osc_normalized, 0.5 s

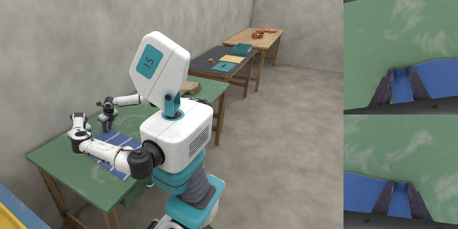R 708 -77 818, 35 0 -94, 1 -100 0, 34. L 706 140 819, 34 0 -94, 0 -100 0, 35. Base. Camera -392 631 1681, 51 -68 -52, -81 -58 -2

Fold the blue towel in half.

[-0.001, 0.014, -0.001, 0.000, 0.001, 0.000, 0.53, 0.003, -0.019, -0.001, -0.001, -0.002, -0.002, 0.52, 0.000, 0.000, 0.000]
